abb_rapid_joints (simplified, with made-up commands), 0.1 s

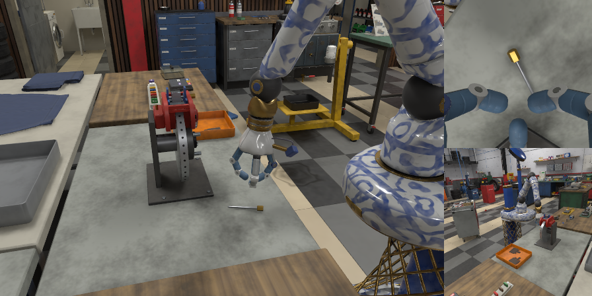R joints 5 28 -20 129 35 24 -67, 413 -125 858, 11 4 -99, 97 22 12, 22, tips 0 -19 132, 16 9 133, -16 10 132. Torso joints 539. Base. Camera 654 540 1318, -21 -86 -46, -97 24 -1
MoveAbsJ [5.2,27.7,-19.7,128.6,35.1,24.0,-67.3], v10, fine, tool0;
g_MoveTo 22.1;
Set_thumb [0.0,-19.4,132.4];
Set_index [16.4,9.5,132.6];
Set_middle [-16.2,9.6,132.1];
Set_torso [538.8];
Set_base [0.0,0.0,0.0];

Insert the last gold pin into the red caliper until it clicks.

MoveAbsJ [-0.3,33.2,-21.5,126.8,31.5,24.1,-61.8], v300, fine, tool0;
g_MoveTo 22.0;
Set_thumb [0.0,-19.8,132.4];
Set_index [16.2,9.5,132.6];
Set_middle [-16.0,9.5,132.1];
